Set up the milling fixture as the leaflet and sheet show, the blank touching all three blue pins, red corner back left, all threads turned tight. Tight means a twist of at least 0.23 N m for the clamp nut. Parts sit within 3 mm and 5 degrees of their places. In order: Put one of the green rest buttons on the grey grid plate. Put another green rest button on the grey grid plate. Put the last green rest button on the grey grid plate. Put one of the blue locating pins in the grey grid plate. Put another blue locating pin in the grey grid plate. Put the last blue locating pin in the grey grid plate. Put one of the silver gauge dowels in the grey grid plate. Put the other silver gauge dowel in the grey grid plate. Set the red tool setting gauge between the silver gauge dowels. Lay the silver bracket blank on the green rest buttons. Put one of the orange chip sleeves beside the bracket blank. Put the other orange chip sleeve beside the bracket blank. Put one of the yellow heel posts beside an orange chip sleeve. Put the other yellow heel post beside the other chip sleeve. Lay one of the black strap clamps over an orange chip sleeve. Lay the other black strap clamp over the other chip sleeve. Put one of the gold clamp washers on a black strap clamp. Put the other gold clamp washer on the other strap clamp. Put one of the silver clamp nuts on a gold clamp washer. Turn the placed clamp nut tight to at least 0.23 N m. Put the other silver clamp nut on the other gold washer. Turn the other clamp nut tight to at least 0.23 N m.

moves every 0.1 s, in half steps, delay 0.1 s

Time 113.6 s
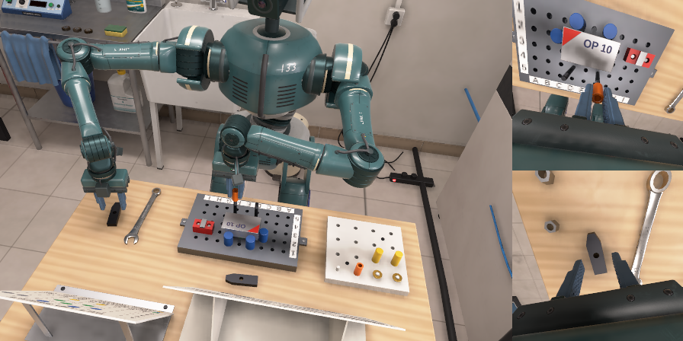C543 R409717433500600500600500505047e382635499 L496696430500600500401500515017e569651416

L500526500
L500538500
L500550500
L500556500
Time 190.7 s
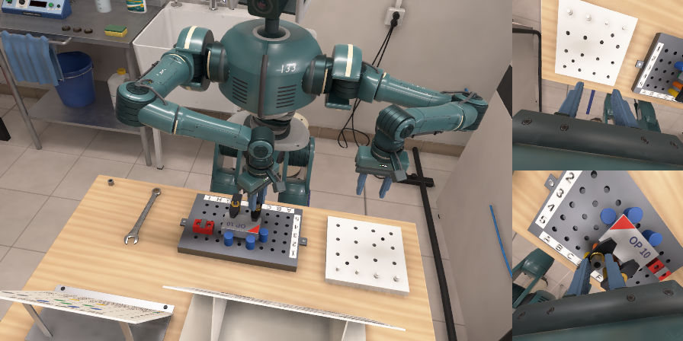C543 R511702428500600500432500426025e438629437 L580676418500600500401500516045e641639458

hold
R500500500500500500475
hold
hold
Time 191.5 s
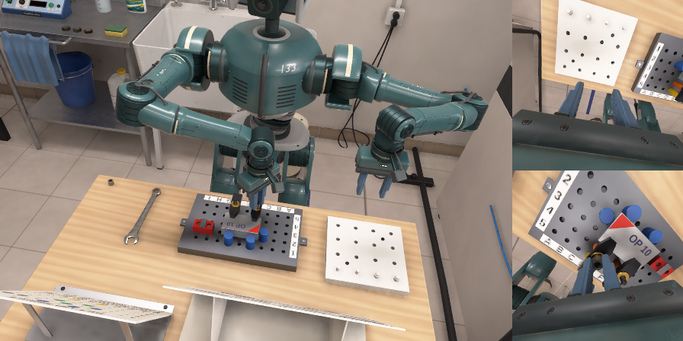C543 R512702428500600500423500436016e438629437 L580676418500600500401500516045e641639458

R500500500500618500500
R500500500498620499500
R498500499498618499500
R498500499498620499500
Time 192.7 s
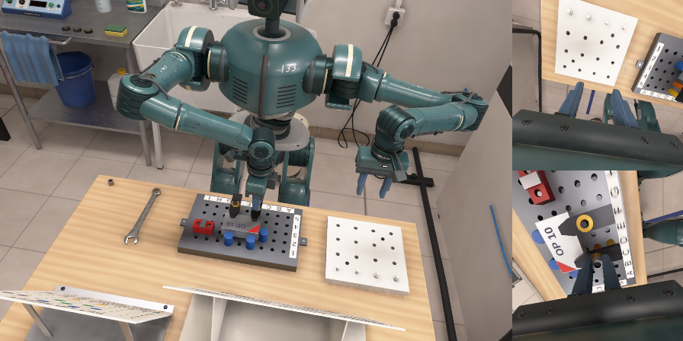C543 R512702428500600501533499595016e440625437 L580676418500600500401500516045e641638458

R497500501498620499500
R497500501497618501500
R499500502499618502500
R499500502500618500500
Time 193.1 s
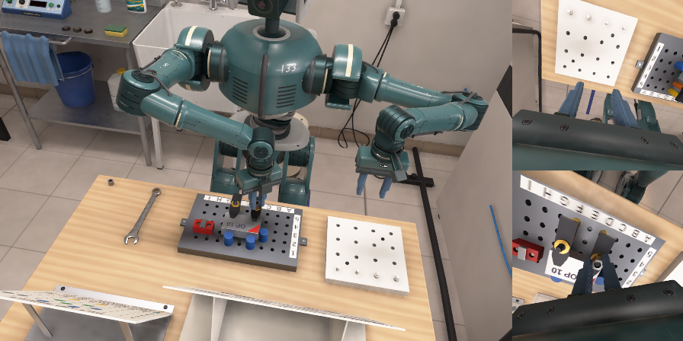C543 R512702428500600500594500535016e441622437 L580676418500600500401500516045e641638458

R499500502498618499500e508482503
R499500502498618499500
R499500502500618500500
R499500502500620500500
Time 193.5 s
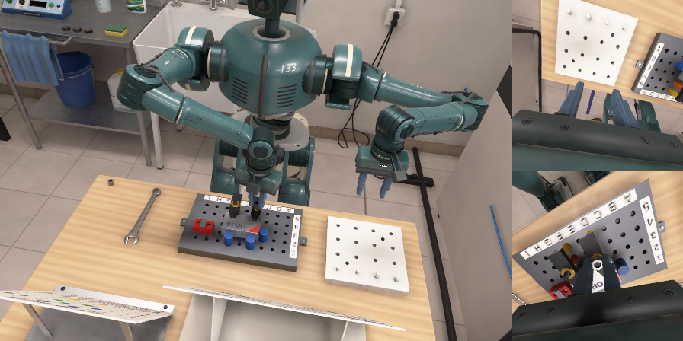C543 R512702428500600500587500451016e442619438 L580676418500600500401500516045e641638458

R499500502500620500500
R499500502500594500500
R500500500500546500500
hold
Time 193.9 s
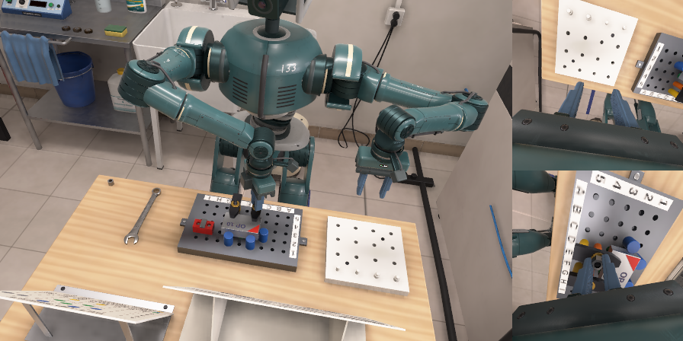C543 R512702428500600500532500405016e443616438 L580676418500600500401500516045e641638458

hold
hold
R500500500500500500510
R500500500500500500509
hold
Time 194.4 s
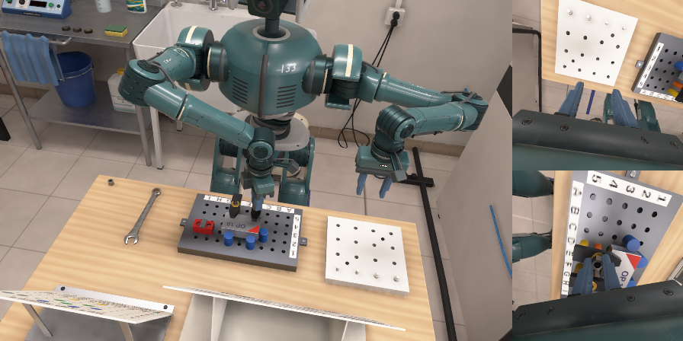C543 R512702428500600500530500405020e443616438 L580676418500600500401500516045e641638458

hold
R500500500500474500500
R500500500500428500500e496504499
R500500500500394500500
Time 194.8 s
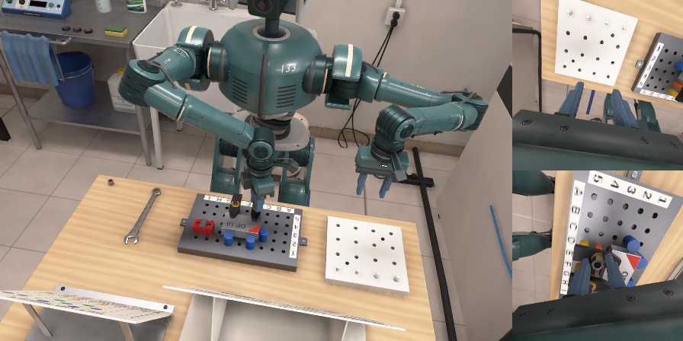C543 R512702428500600500537500407025e443616438 L580676418500600500401500516045e641638458

R500500500500382500500
R500500500502382501500
R500500500502380501500
R500500500500382500500
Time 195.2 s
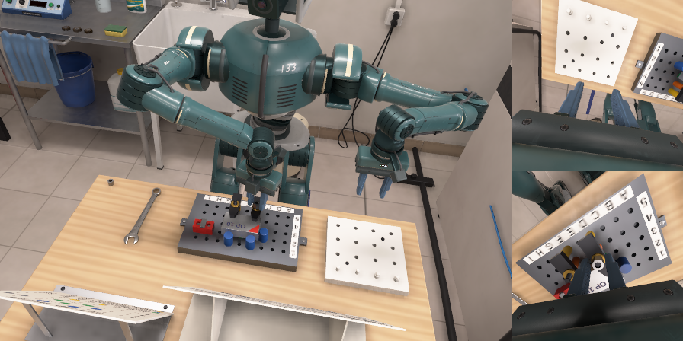C543 R512702428500600500596500474025e441620437 L580676418500600500401500516045e641638458

R500500500500382500500e496506499
R500500500499382502500
R500500500499382502500
R500500500502382501500
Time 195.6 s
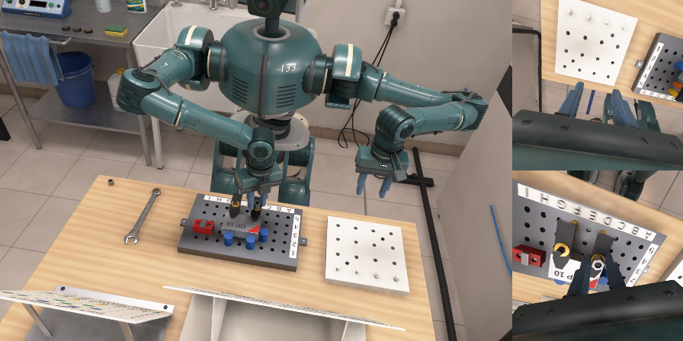C543 R512702428500600500588500548025e441622437 L580676418500600500401500516045e641638458

R500500500502382501500
R500500500502380501500
R500500500502380501500
R500500500502382501500e497502501
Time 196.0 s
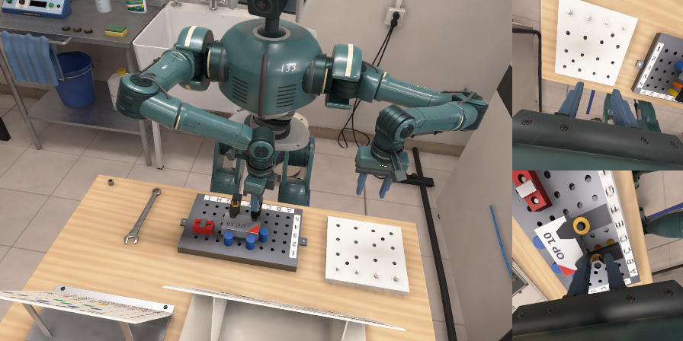C543 R512702428500600500509500600025e440625437 L580676418500600500401500516045e641638458

R500500500500382500500
R500500500500382500500
R500500500502382501500
R500500500502380501500
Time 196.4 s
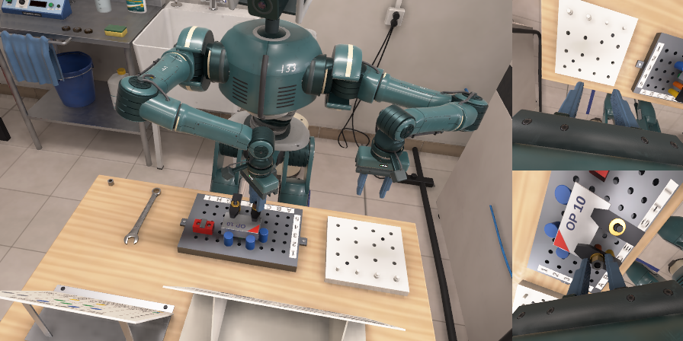C543 R511702428500600500430500571025e439627437 L580676418500600500401500516045e641639458

R500500500502382501500
R500502500502382501500e498504499
R500500500500380500500
R500500500500380500500
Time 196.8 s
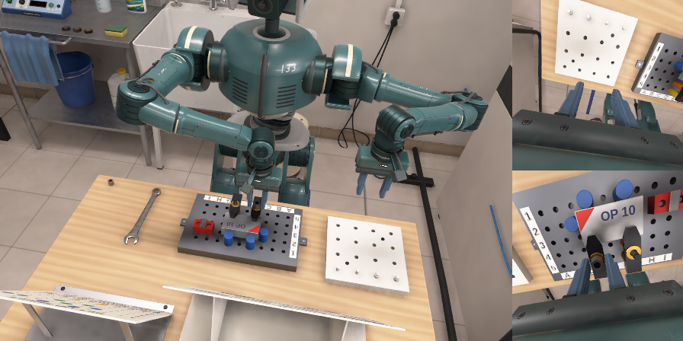C543 R511702428500600500400500503025e439628437 L580676418500600500401500516045e641638458

R500500500501380503500
R500500500501408503500
R500500500500454500500
R500500500500488500500
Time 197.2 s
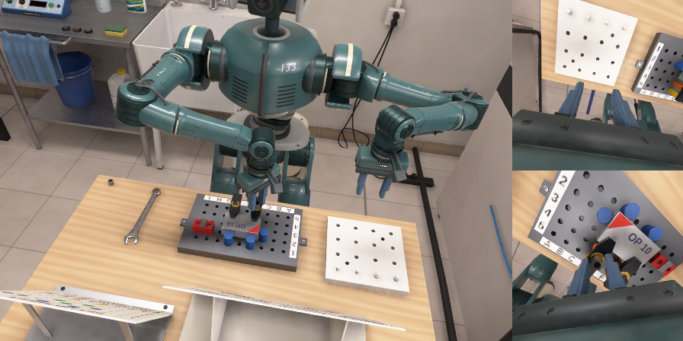C543 R512702428499600500429500430025e439629436 L580676418500600500401500516045e641638458

hold
R500500500500500500500
hold
R500500500500500500475
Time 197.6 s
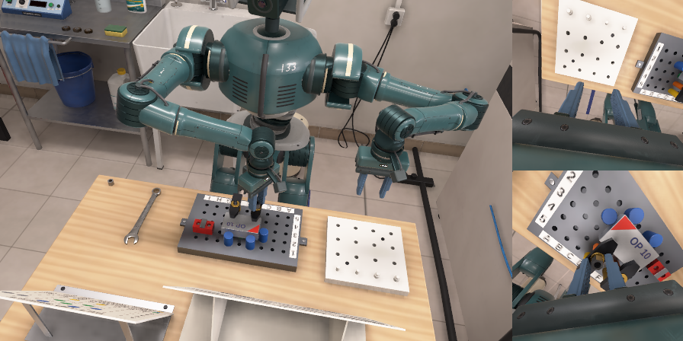C543 R512702428500600500433500426025e439629436 L580676418500600500401500516045e641638458

hold
hold
hold
hold
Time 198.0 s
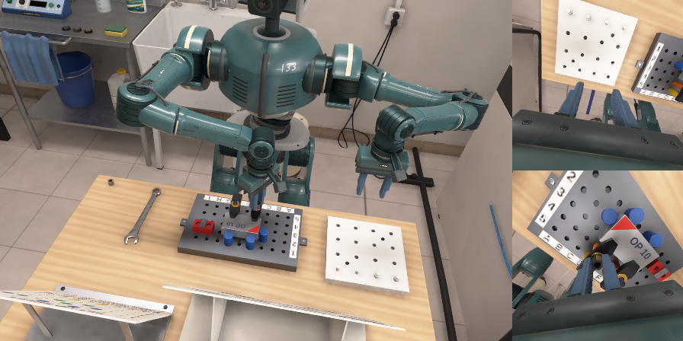C543 R512702428500600500433500426016e439629436 L580676418500600500401500516045e641638458

hold
R500500500500528500500
R500500500498574499500e502490501
R500500500498606499500
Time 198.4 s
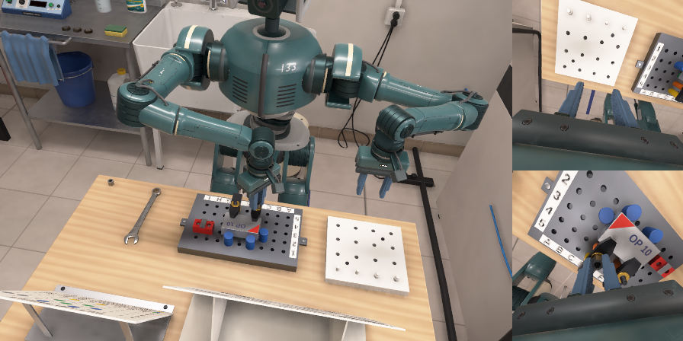C543 R512702428500600500422500437016e439629436 L580676418500600500401500516045e641638458

R500500500498618499500
R500500500498620499500
R498500499498620499500e502490501
R498500499498620499500
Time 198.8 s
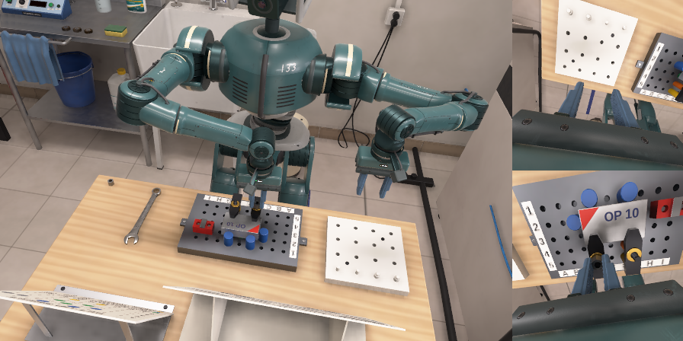C543 R512702428500600500404500529016e439627437 L580676418500600500401500516045e641638458

R498500499498620499500
R498500499498620499500
R498500499498620499500
R498500499498622499500e503484502
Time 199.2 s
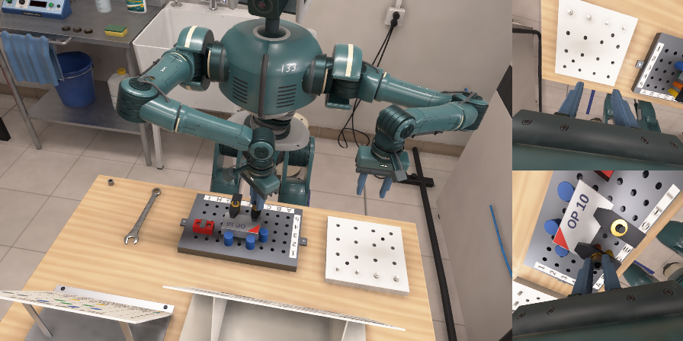C543 R512702428500600501451499587016e440626437 L580676418500600500401500516045e641638458

R497500501498622499500
R497500501497620501500
R497500501497620501500
R497500501498622499500
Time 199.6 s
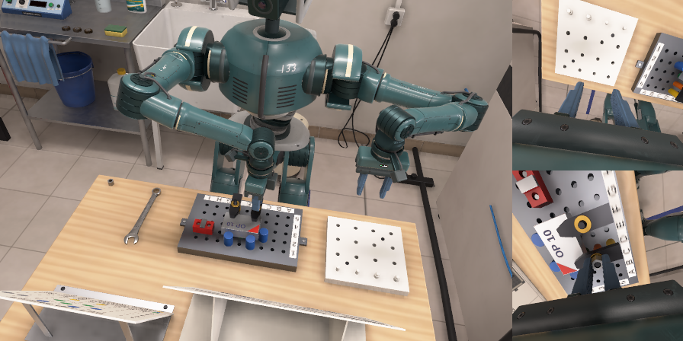C543 R512703428500600500547500588016e440624437 L580676418500600500401500516045e641639458

R497500501498622499500
R497500501500622500500
R499500502500622500500e509484501
R499500502500612500500
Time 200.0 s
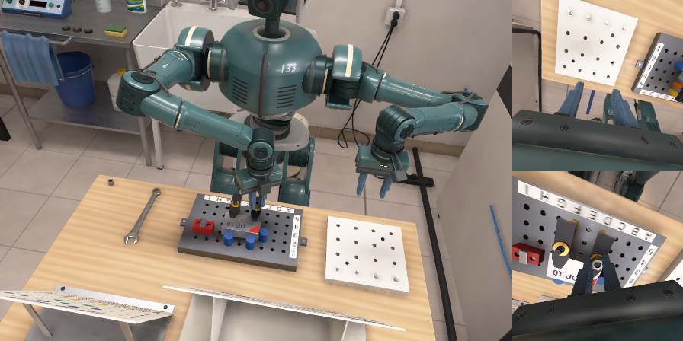C543 R512703428500600500596500529016e441623437 L580676418500600500401500516045e641639458

R499500502500596500500
R499500502500582500500
R499500502500566500500
R499500502500556500500
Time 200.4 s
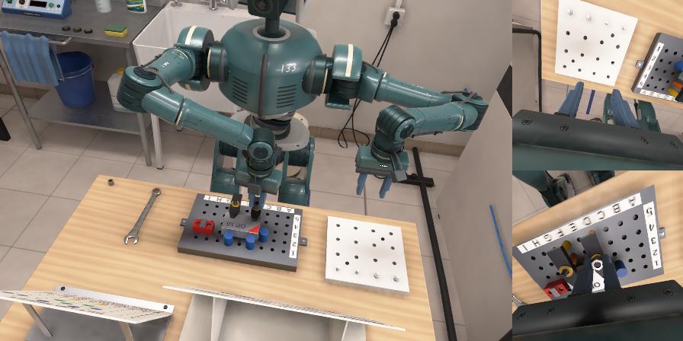C543 R512703428500600500593500464016e442620437 L580676418500600500401500516045e641638458

R499500502497548501500
R499500502499542502500
R499500502500536500500
R500500500500526500500
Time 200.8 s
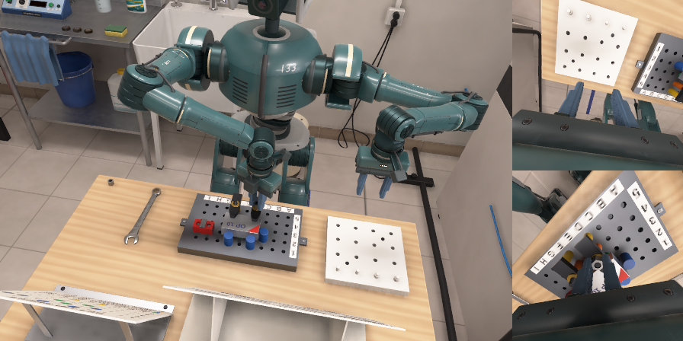C543 R512703428500600500575500434017e442619438 L580676418500600500401500516045e641638458

R498500499500514500500
hold
hold
R498500499500502500510
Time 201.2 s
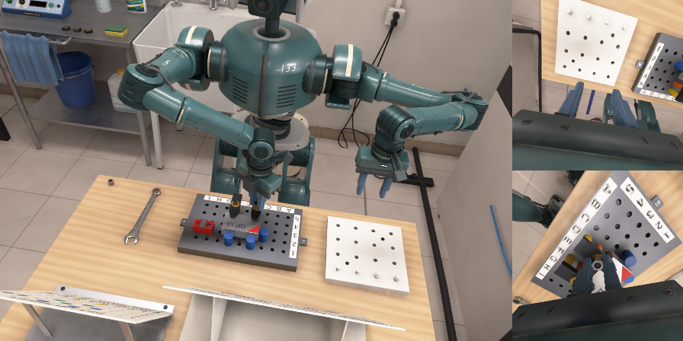C543 R512703428500600500572500430017e442618438 L580676418500600500401500516045e641638458

R498500499500502500509
hold
hold
R500490500
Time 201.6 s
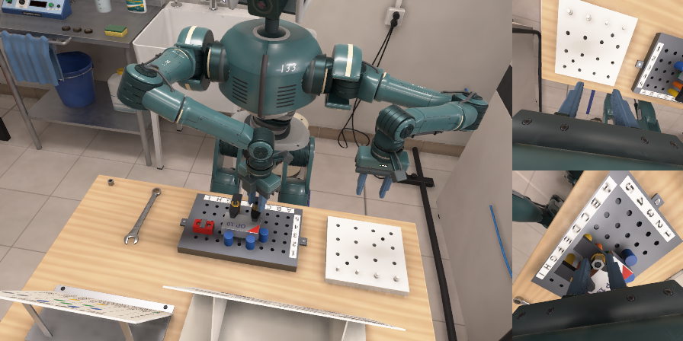C543 R511703428500600500571500429026e442618438 L580676418500600500401500516045e641638458

R499472502
R479466510500486500500
R442472521500464500500
R412486529500446500500
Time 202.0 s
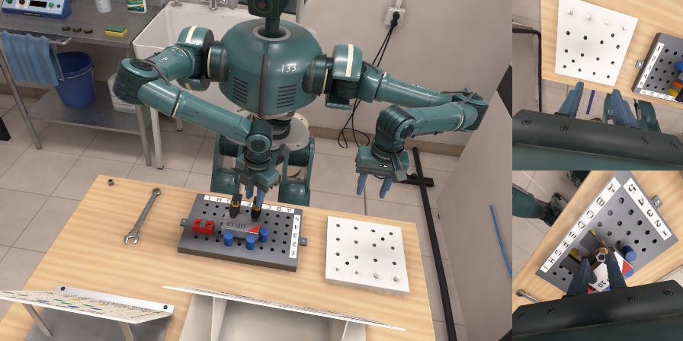C543 R508697429500600500576500435026e440616439 L580676418500600500401500516045e641638458

R398498534502438501500e403492545
R396504535502436501503
R394508536502434501500
R394512536502434501500
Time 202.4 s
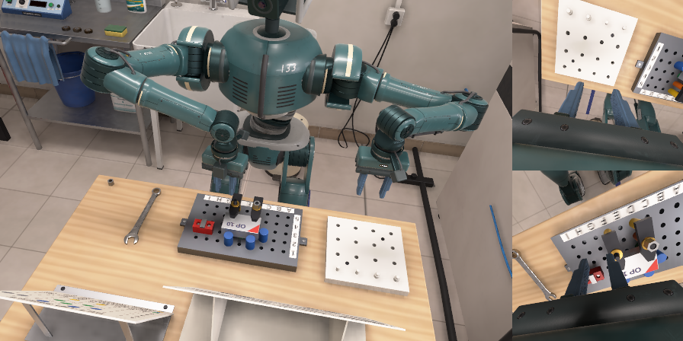C543 R484697437500600500598500481029e414616452 L580676418500600500401500516045e641638458

R397512536500436500500
R397512536500436500500e414516592
R394514536501434503500
R396516535501434503503
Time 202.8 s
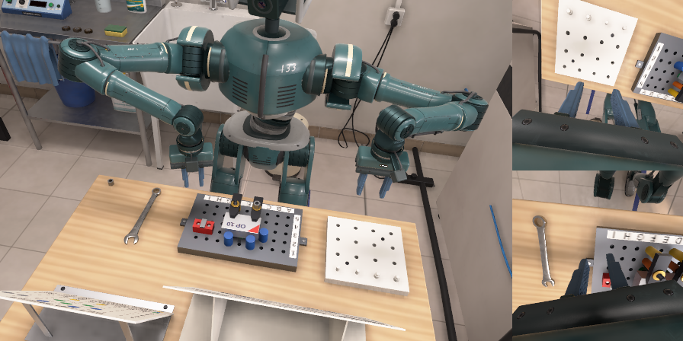C543 R464699443500600500598500522029e399619465 L580676418500600500401500516045e641638458

R398518534502436501500
R398518534500436500500
R397518533500434500500e459564637
R397520533501436503500
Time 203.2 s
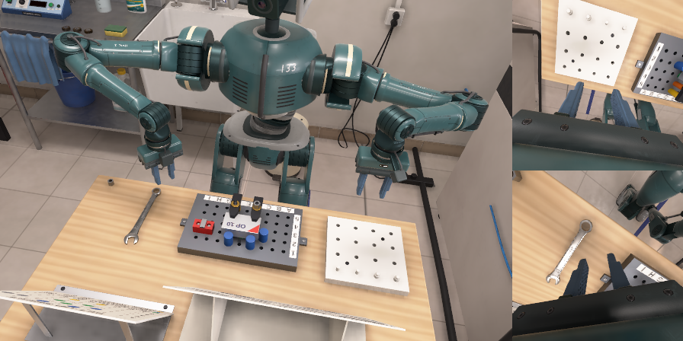C543 R442703451501600500577500564032e385627491 L580676418500600500401500516045e641638458

R394522534501436503500
R397522533499436502503
R397524533499436502500
R398528531501436503504
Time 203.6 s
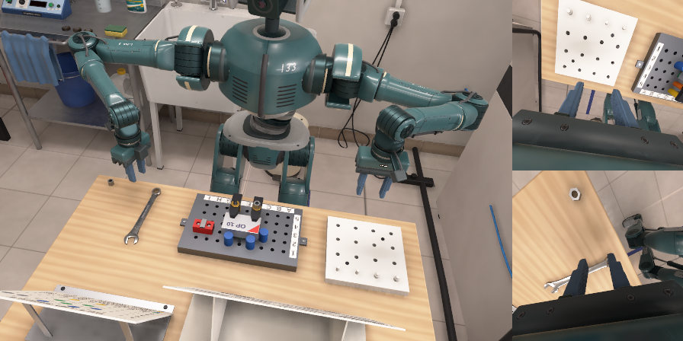C543 R420708458501600499539500592035e382639519 L580676418500600500401500516045e641638458

R403530530502440501500
R419528526502450501500
R444526517499464502500
R470520508499480502500e506508516
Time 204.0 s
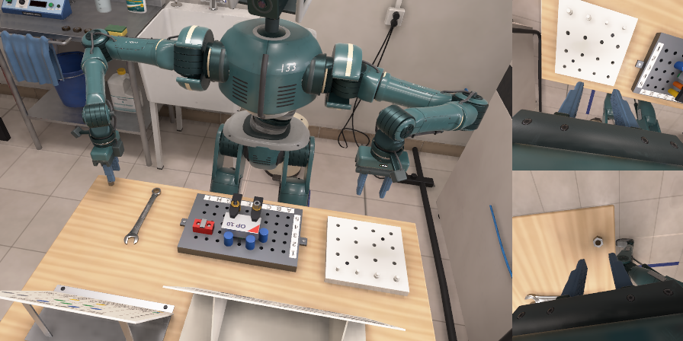C543 R401714464500600500501500600037e386644536 L580676418500600500401500516045e641638458

R488510504501492503500
hold
R500500500500500500500
hold
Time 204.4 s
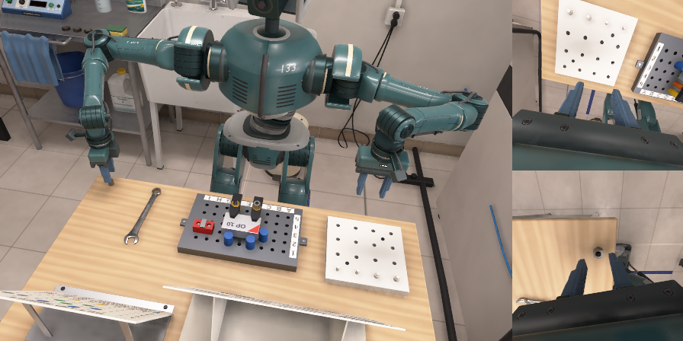C543 R398716465499600500495500600037e386645537 L580676418500600500401500516045e641638458

hold
R500508500500508500500
R497518501500516500500
R496526502500518500500
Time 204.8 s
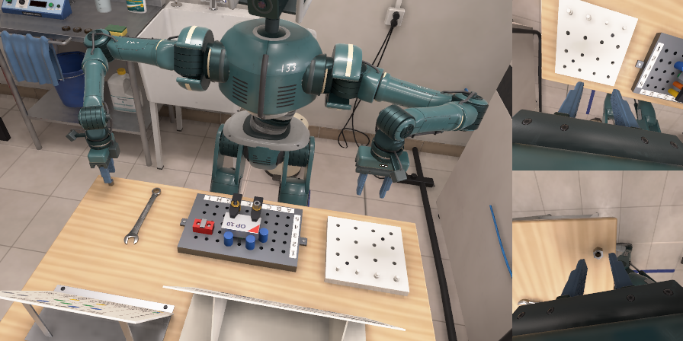C543 R398717465500600500499500600037e386645537 L580676418500600500401500516045e641638458

R496530502500514500500e495488489
R497528501
R500522500500502500463
R500512500
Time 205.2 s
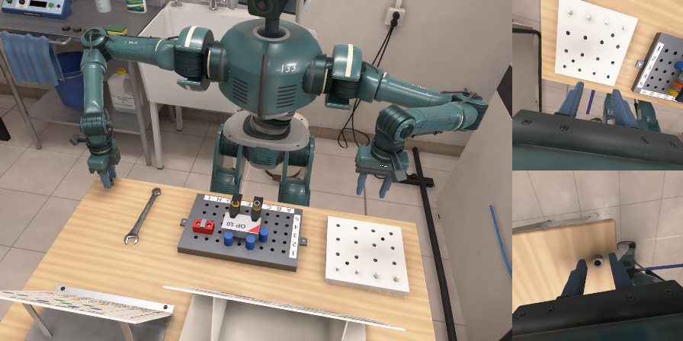C543 R397723465500600500507500600037e385643535 L580676418500600500401500516045e641638458

hold
hold
hold
hold
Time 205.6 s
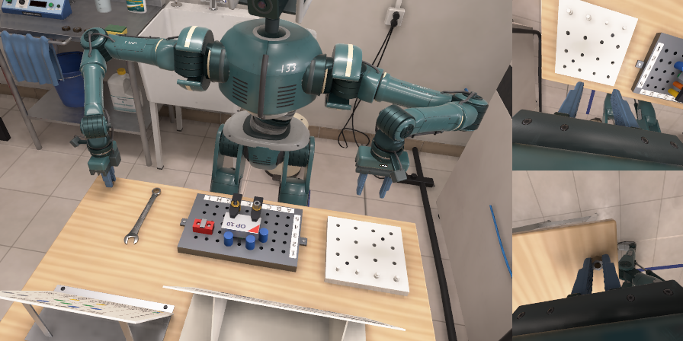C543 R397724465500600500507500600016e385643535 L580676418500600500401500516045e641638458

R500496500
R503482499500498500500
R509468497500494500500
R539460486500474500500
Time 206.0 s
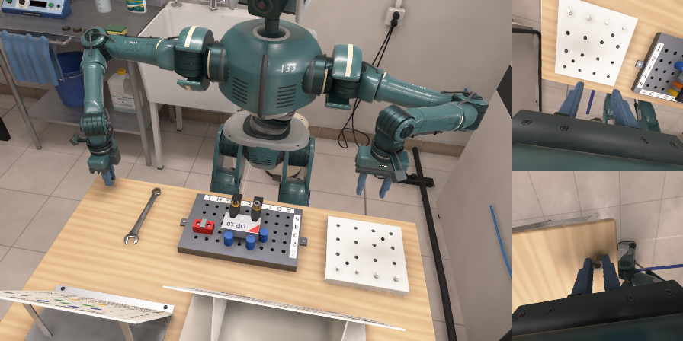C543 R398721465500600500506500600016e385643535 L580676418500600500401500516045e641638458

R570460476500450500500
R589464470502436501500
R597468465502432501500
R600470465500430500500
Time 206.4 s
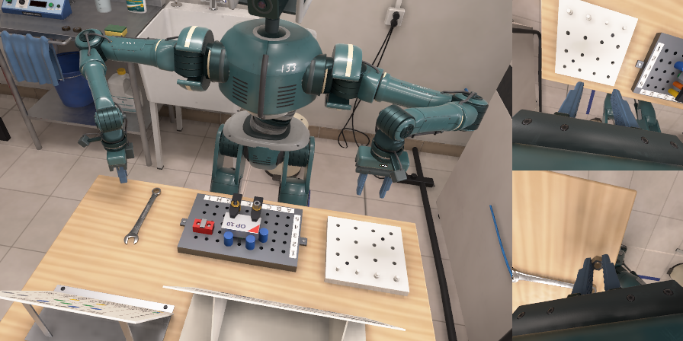C543 R413713460499600500469500595016e383641529 L580676418500600500401500516045e641638458

R599472466501430498500
R599472466500432500500e499470390
R600472465500430500500e511466376
R601474463500430500500e521462371
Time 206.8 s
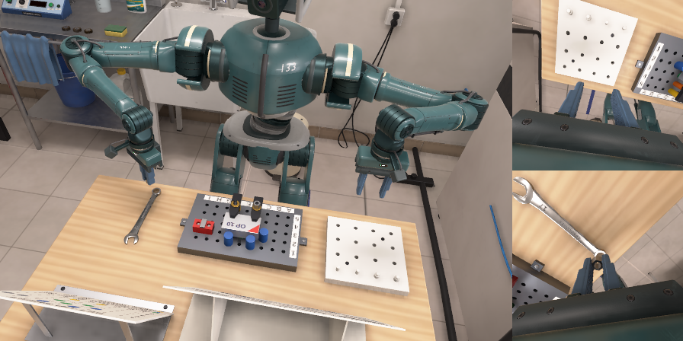C543 R437706451499600500422499562016e382635500 L580676418500600500401500516045e641638458

R598476464501430498500e536466374
R598476464501430498500e546466378
R598478464500430500500e557472383
R601478463500430500500e568474389
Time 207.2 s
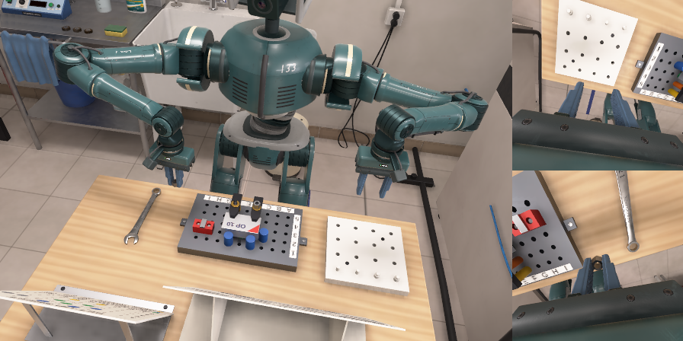C543 R456702444499600500402499521016e389629479 L580676418500600500401500516045e641638458

R603480464500428500500e576478397
R601482463500428500500e580482409
R601484463500430500500e583488419
R598486464501432498500e585494430
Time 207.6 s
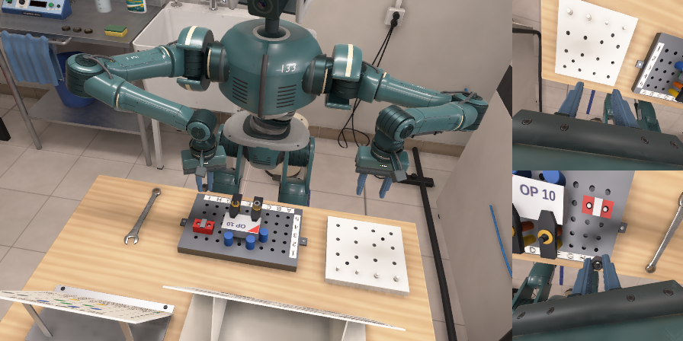C543 R480697436499600500407499463016e410624453 L580676418500600500401500516045e641639458

R592490466499436497500e582500442
R569502475498450499500e562502460
R543508484498468499500e542508475
R520508492500484500500
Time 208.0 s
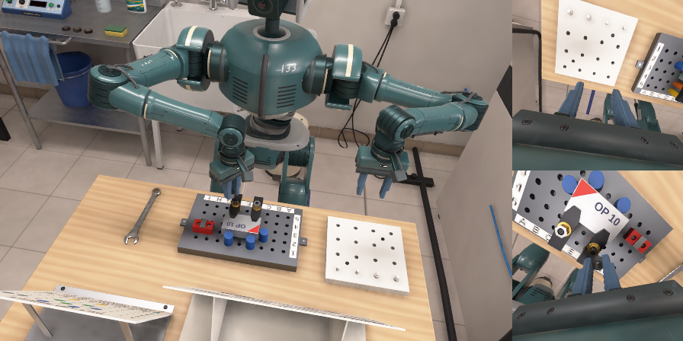C543 R495697431500600500426500433016e422623444 L580676418500600500401500516045e641638458

hold
hold
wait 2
R501502498
R501506498
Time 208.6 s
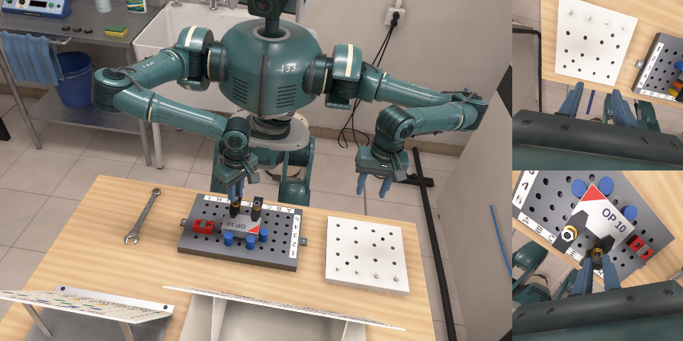C543 R497698430500600500429500430016e424624443 L580676418500600500401500516045e641638458

R500510500
R498512499
R500514500
R500514500500508500500
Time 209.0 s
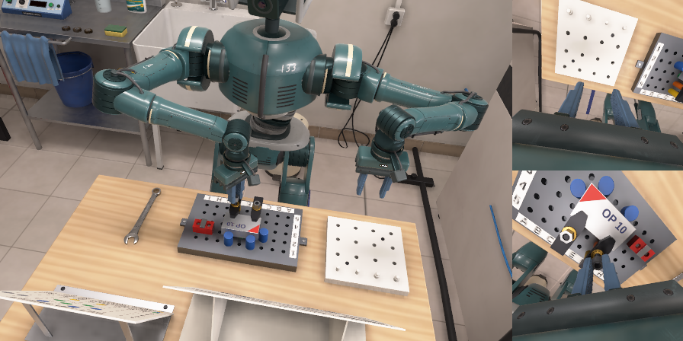C543 R497699430500600500429500430016e425625442 L580676418500600500401500516045e641638458

R500508500498548499500
R500502500498592499500
R500502500498614499500e503496499
R500502500498618499500
